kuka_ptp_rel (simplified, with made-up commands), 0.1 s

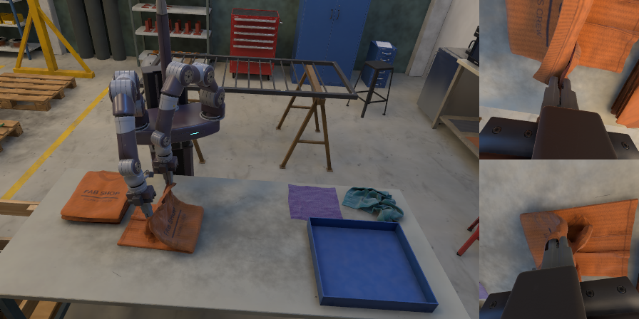R joints 8 29 39 80 25 26 -4, 502 -211 1019, 16 17 -97, -43 -87 -22, 2. L joints -50 32 28 95 -8 27 30, 315 -95 1013, 3 6 -100, -46 -89 -7, 6. Torso joints 860. Base. Camera 1458 -247 1952, -75 32 -58, 36 93 5

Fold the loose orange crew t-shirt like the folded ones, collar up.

R: PTP_REL {A1 1.07, A2 1.41, A3 0.68, A4 -0.58, A5 -0.15, A6 -1.12, A7 -1.23}
R: GRIP(0.0)
L: PTP_REL {A1 -1.46, A2 2.55, A3 0.06, A4 -2.14, A5 -0.35, A6 -0.05, A7 1.77}
L: GRIP(6.5)
